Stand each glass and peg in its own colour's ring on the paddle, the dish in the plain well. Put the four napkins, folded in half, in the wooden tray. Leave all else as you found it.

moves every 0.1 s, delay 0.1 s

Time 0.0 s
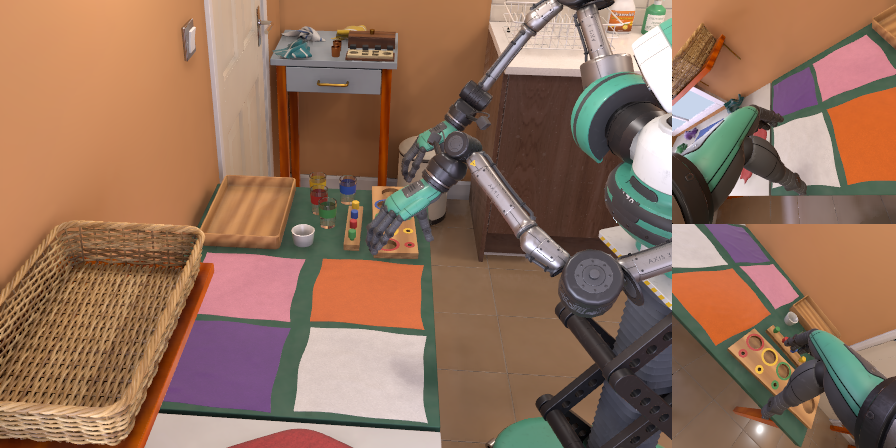C531 R563705647501600500402501479096t515488623i521606624m504606625r487607622l472604602e635589647 L535687543501600500598500521096t515512623i521394624m504394625r487393622l472396602e607671486

hold
L501500499
L501500498 B500499499
L501500497 B501498498
L502499495 B501497498
L502500493500499500500 B501496497
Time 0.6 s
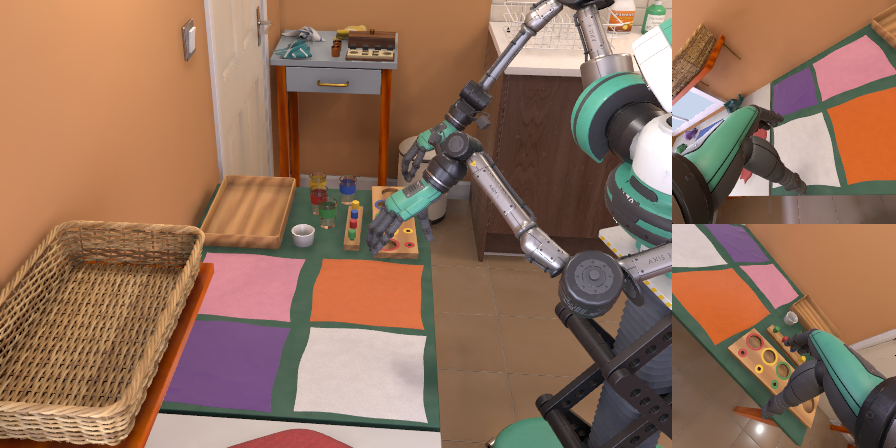C531 R563705648501600500402501479096t515488623i521606624m504606625r487607622l472604602e635589648 L535687543500600500598500521096t515512623i521394624m504394625r487393622l472396602e607671486

L503500491 B502495496
L504499491500499500500 B502494495
L504499489500499500500 B502493495
L505500487500499500500 B503492494
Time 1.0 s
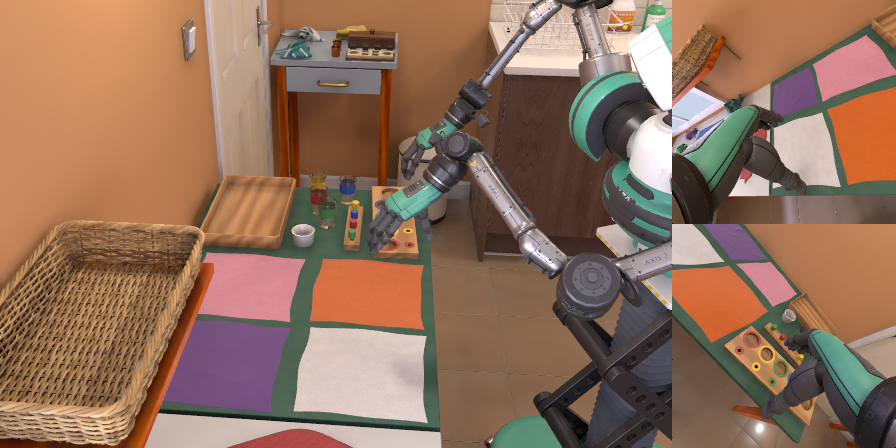C531 R563705651501600500402501480096t515488623i521606624m504606625r487607622l472604602e635589650 L535687543500600500598500521096t515512623i521394624m504394625r487393622l472396602e606672485

L506500486500499500500 B504491493
L506500485500498499500 B503490493
L506500484 B503490492
L507500482500498500500 B504489491
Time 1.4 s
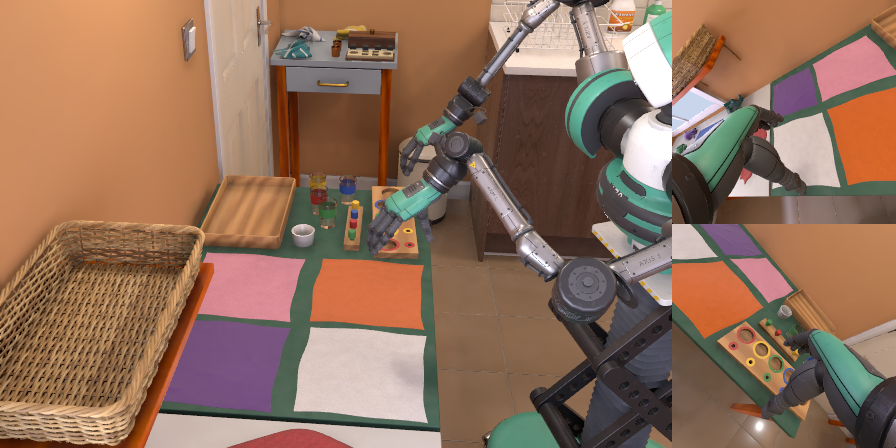C531 R563705656501600500402501482096t515488623i521606624m504606625r487607622l472604602e634589654 L535687543500600500598500521096t515512623i521394624m504394625r487393622l472396602e604674485

R501499500 L508499480 B504488491
L508500479500498500500 B504487491
L508500479499498500500 B504487490
L509500478499498500500 B505486489
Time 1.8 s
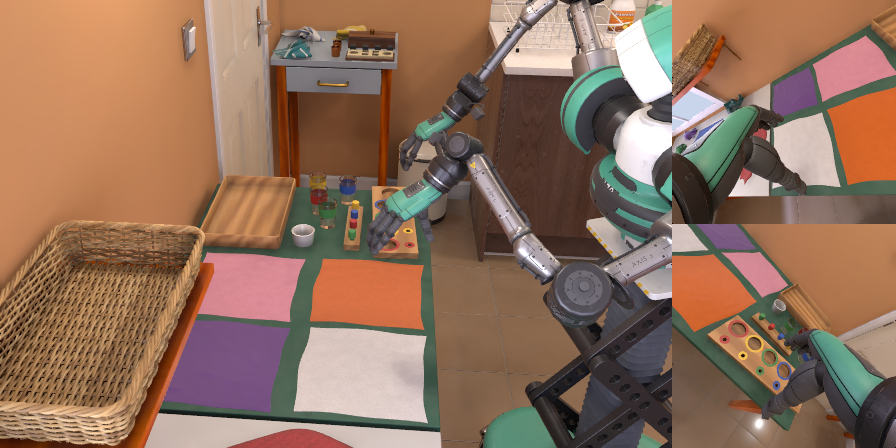C531 R563705664501600500401501485096t515488623i521606624m504606625r487607622l472604602e635589659 L535687543500600500598500521096t515512623i521394624m504394625r487393622l472396602e603676485

L509499477500498499500e509501481 B505485488
L509500476500497499500e509501480 B505485488
L509500475 B505485488
L510500474500498500500 B506484488
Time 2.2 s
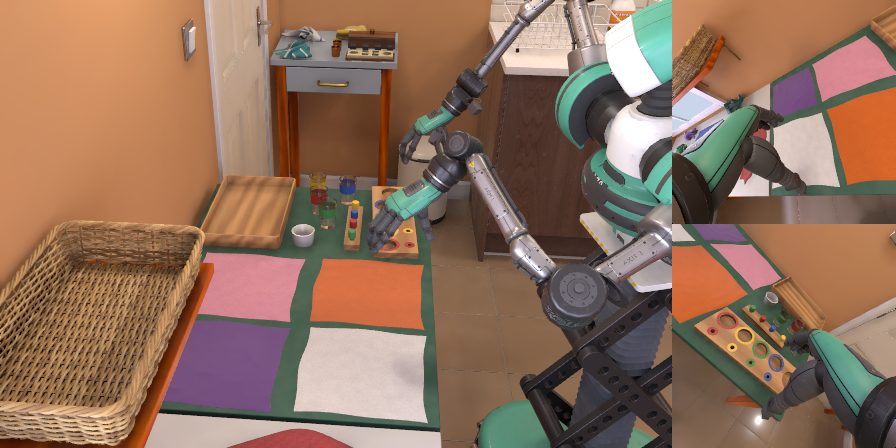C531 R564705673501600500401501488096t515488623i521606624m504606625r487607622l472604602e635589666 L535687544500600500598500521096t515512623i521394624m504394625r487393622l472396602e601677485

L510499473500497500500 B506483488
L510500474 B505483487
L511500474500498500500 B505483487
L511499473500497500500 B506483487
